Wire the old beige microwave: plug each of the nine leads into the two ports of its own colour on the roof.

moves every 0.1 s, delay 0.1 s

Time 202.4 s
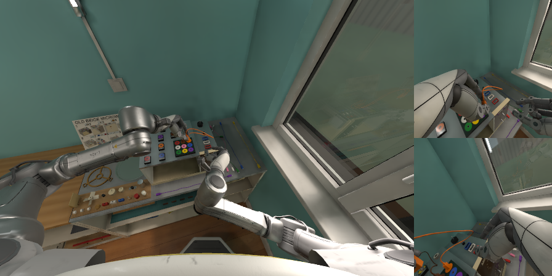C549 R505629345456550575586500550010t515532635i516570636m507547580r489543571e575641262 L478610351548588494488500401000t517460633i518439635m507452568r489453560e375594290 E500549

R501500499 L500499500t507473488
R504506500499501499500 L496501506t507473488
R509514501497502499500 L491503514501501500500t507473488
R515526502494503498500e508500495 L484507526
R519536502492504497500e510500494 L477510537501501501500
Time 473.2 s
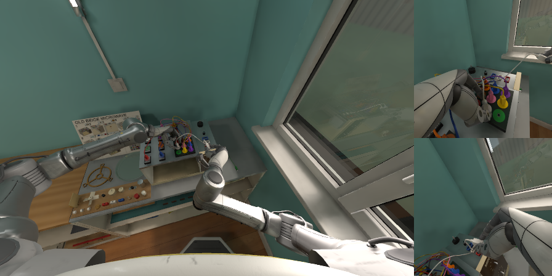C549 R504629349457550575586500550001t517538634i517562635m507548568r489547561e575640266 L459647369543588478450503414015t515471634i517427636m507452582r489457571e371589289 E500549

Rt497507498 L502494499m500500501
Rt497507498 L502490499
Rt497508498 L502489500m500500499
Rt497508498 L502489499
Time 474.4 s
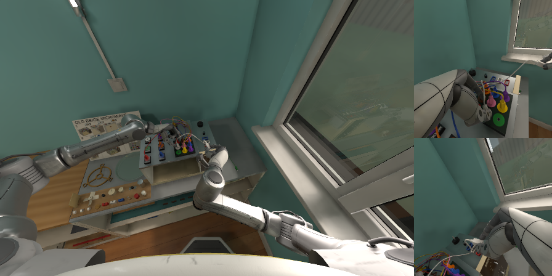C549 R504629349457550575586500550001t517538634i517562635m507548568r489547561e575640266 L459643369543587478450503414011t515469634i517430636m506453580r489457571e370587289 E500549

Rt497507498 Lt500496500i500505500
Rt497508498 Li500505500
Rt497508498 Lt501496500i501505500
Rt497508498 Lt501496500i501504500
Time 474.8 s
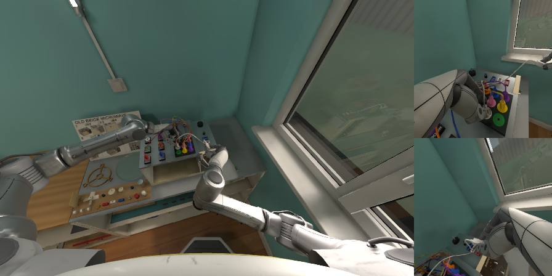C549 R504629349457550575586500550001t517538634i517562635m507548568r489547561e575640266 L459643369543587478450503414003t516464634i517437636m506453580r489457571e370587289 E500549

Rt497508498
Rt497508497 Lt501496500
Rt497508497 Lt500495499i500507498m500500499
Rt497508497 Lt500501500i499500500m500499500
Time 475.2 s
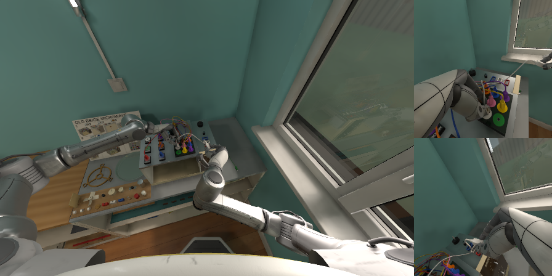C549 R504629349457550575586500550001t517538634i517562635m507548568r489547561e575640266 L459643369543587478450503414000t517460634i518440636m506453580r489457571e370587289 E500549

Rt497507498 Lt500499500i500502500
Rt497507498 Lt500492498i501507498m500500498r500500498
Rt497507498 Lt501486496i502513495m500500496r500500497
Rt497508498 Lt501491498i502509497r500500497
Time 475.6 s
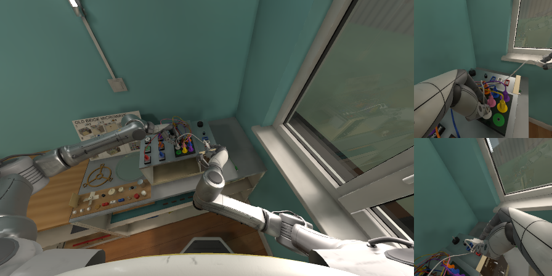C549 R504629349457550575586500550001t516538634i517562635m507548568r489547561e575640266 L459643369543587478450503414000t517459634i518442635m506453579r489457570e370587289 E500549

Rt497508498 Lt500495498i501506498m500500497r500500497
Rt497508498 L500505498t500497499i501504499m500500497r500500497
Rt497508497 L499511497t500497499i500504499m500500497r500500497
Rt497508497 L498516497r500499498
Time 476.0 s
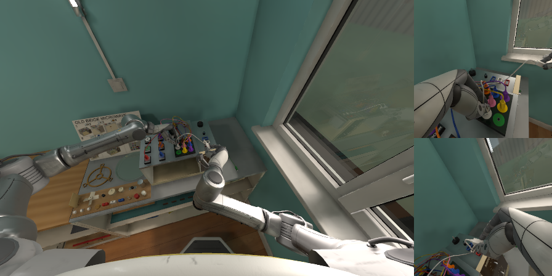C549 R504629349457550575586500550001t517538635i517562635m507548568r489547561e575640266 L459643369543587478450504414000t517458634i518443635m506453574r489456566e370588289 E500549

Rt497508497 L498520496t500498500i500503499
Rt497507498 L498519497t500499500i500502499m500500501r500499501
Rt497507498 L497517498i500501500m500500502r500500502
Rt497508498 L498511500m500500503
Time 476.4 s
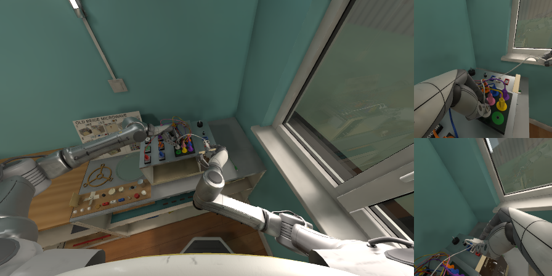C548 R503629350456550575586500550001t517538634i517562635m507548568r489547561e574640268 L458645370544587479450505414000t517458634i518442635m506453574r489455566e370589291 E500549

Rt497508498 L500504501r500501502
Rt497508498 L500503501m500500502
Rt497508497 L500503500t500499500r500500502
Rt497508497 Lm500500502
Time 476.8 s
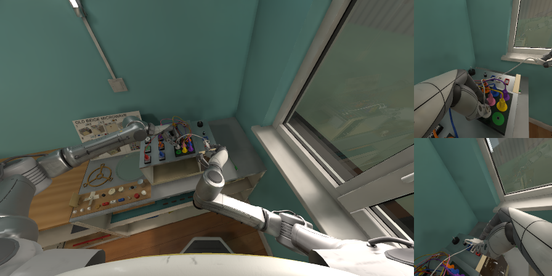C549 R504629349457550575586500550001t517538634i517562635m507548568r489547561e574640267 L459645370544587478450503414000t517460634i518443635m506453577r489456568e371589290 E500549

Rt497508497
Rt497508498
Rt497508498 Li499500500
Rt497508498 L500503499t499502500i499496500r500501501
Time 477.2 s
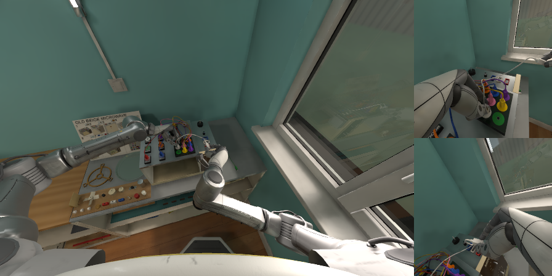C549 R503629349457550575586500550001t517538634i517562635m507548568r489547561e574640267 L459645370543587478450503414000t517460634i518443636m506453578r489456569e371589290 E500549

Rt497508498 L500502499t499509500i499487500m500500501r500501502
Rt497508497 L500500499t498514500i499481500m500500502
Rt497508497 L500498499t498515500i499483500
Rt497508497 Lr500500501
